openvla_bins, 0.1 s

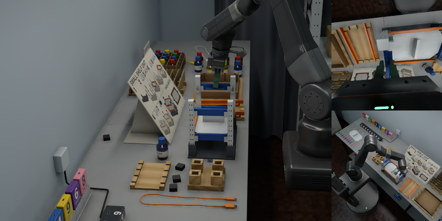R 202 -108 1959, -8 89 45, -17 44 -88, 15. Base. Camera 936, -5 -91 -42

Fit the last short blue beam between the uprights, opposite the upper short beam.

128 128 128 128 128 128 55 128 128 128
